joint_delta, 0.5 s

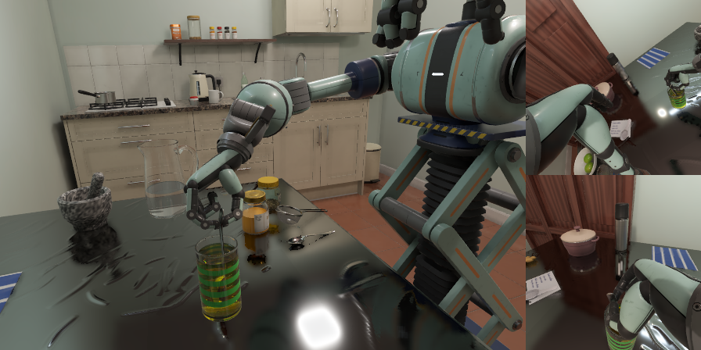R joints 81 3 -85 62 -119 44 -107, 679 166 161, -5 55 -83, 100 9 -1, 0, tips 18 37 106, 19 53 108, 6 45 62, -10 43 56. L joints 101 68 -59 106 82 -99 34, 501 376 426, 0 1 -100, -100 0 0, 96, tips 15 12 123, 21 -106 124, 4 -106 125, -13 -107 122. Torso joints 342. Camera 749 623 400, -29 -91 -31, -95 31 -3

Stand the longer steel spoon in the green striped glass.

R500500500500500500500509t500492501i499510500m500498506r500499505
